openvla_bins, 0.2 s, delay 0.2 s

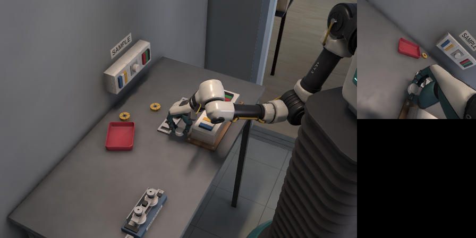R 4 37 1400, 0 73 68, -89 -31 33, 24, tips 15 26 124, 24 66 126, 6 65 125, -10 43 56, -22 42 51. Base. Camera 1042, 0 -73 -68

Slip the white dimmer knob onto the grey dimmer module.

155 103 133 128 128 128 24 128 128 128 128 128 128 128 128 128 128 128 128 128 128 128 128 128 128
